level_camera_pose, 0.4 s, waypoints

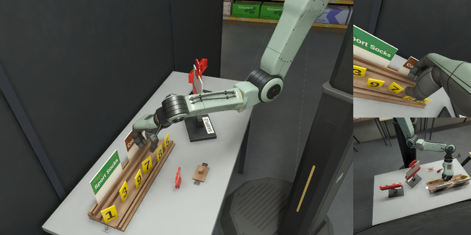R -152 710 743, -5 100 5, -78 -7 62, 27, tips 20 33 148, 31 79 150, 9 79 150, -14 48 79. Base. Camera 843, -4 62 79, 100 6 0
R462678436495600505422493562027t500500500i500500500m500500500r500500500 B500500500

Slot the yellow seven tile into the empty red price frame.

R459685431495600504422493563027
